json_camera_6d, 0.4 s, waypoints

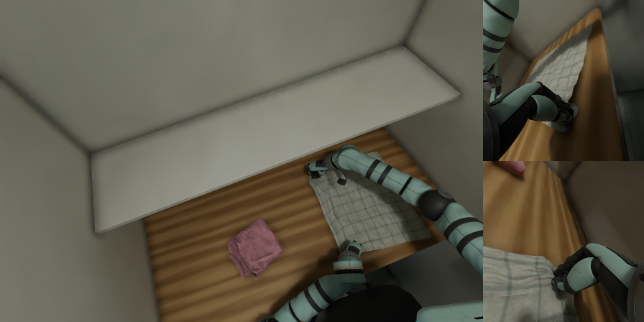R 301 62 1088, 10 51 86, -94 -24 25, 0, tips 13 27 104, 18 39 105, 3 38 105. L 382 330 915, 12 50 86, -49 78 -39, 0, tips 12 -34 106, 18 -41 105, 3 -39 106. Base. Camera 1003, -11 -51 -85
{"right": {"position": [0.301, 0.062, 1.088], "rotation": [-0.333, 0.827, -0.454, -0.938, -0.241, 0.249], "gripper": 0.000, "thumb": [0.013, 0.027, 0.104], "index": [0.018, 0.039, 0.105], "middle": [0.003, 0.038, 0.105]}, "left": {"position": [0.382, 0.330, 0.915], "rotation": [0.864, 0.371, -0.340, -0.488, 0.782, -0.386], "gripper": 0.000, "thumb": [0.012, -0.034, 0.106], "index": [0.018, -0.041, 0.105], "middle": [0.003, -0.039, 0.106]}, "base": [0.000, 0.000, 0.000]}

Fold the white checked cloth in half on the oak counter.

{"right": {"position": [0.301, 0.064, 1.090], "rotation": [-0.332, 0.826, -0.455, -0.938, -0.241, 0.247], "gripper": 0.000, "thumb": [0.018, 0.062, 0.086], "index": [0.015, 0.018, 0.092], "middle": [0.004, 0.026, 0.098]}, "left": {"position": [0.381, 0.331, 0.917], "rotation": [0.864, 0.371, -0.340, -0.488, 0.782, -0.387], "gripper": 0.000, "thumb": [0.017, -0.074, 0.083], "index": [0.014, -0.016, 0.090], "middle": [0.005, -0.027, 0.098]}, "base": [0.000, 0.001, 0.000]}
